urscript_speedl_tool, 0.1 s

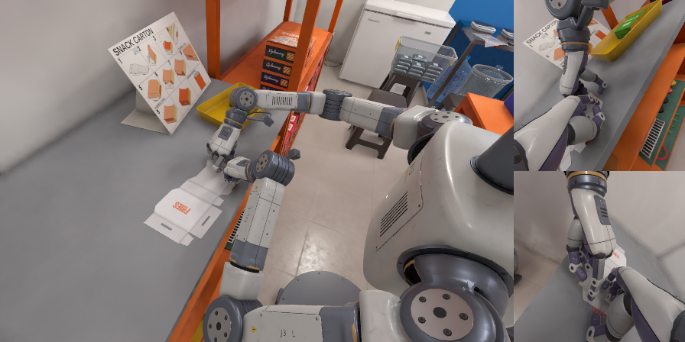R -38 581 555, -3 100 -6, -47 -7 -88, 29, tips 16 16 107, 16 77 107, 6 43 74, -10 40 66, -22 39 59. L 15 580 491, -7 99 9, 66 11 -75, 0, tips 33 -78 95, 28 -112 120, 5 -40 64, -10 -37 59, -22 -38 55. Base. Camera 579, 8 72 68, 99 -11 0

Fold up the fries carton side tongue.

speedl(in_tool([-0.005, 0.016, -0.006, 0.00, 0.00, 0.00]), a=5) # right
rq_move(177) # right
set_thumb([0.000, 0.000, 0.000]) # right
set_index([0.000, 0.000, 0.000]) # right
set_middle([0.000, 0.000, 0.000]) # right
set_ring([0.000, 0.000, 0.000]) # right
set_little([0.000, 0.000, 0.000]) # right
speedl(in_tool([0.000, 0.000, 0.000, 0.00, 0.00, 0.00]), a=5) # left
rq_move(255) # left
set_thumb([0.000, 0.000, 0.000]) # left
set_index([0.000, 0.000, 0.000]) # left
set_middle([0.000, 0.000, 0.000]) # left
set_ring([0.000, 0.000, 0.000]) # left
set_little([0.000, 0.000, 0.000]) # left
set_base([0.000, 0.000, 0.00])
